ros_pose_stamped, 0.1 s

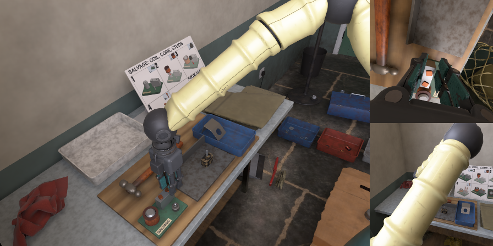R 600 184 83, 1 0 -100, -88 -47 -1, 27. Camera 100 297 718, 74 -26 -62, -39 -92 -8
pose: {position: {x: 0.6001, y: 0.1838, z: 0.0825}, orientation: {x: -0.857, y: 0.516, z: -0.003, w: 0.002}}
gripper: {position: 0.0268}

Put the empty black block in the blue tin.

pose: {position: {x: 0.6003, y: 0.1837, z: 0.0953}, orientation: {x: -0.857, y: 0.516, z: -0.003, w: 0.002}}
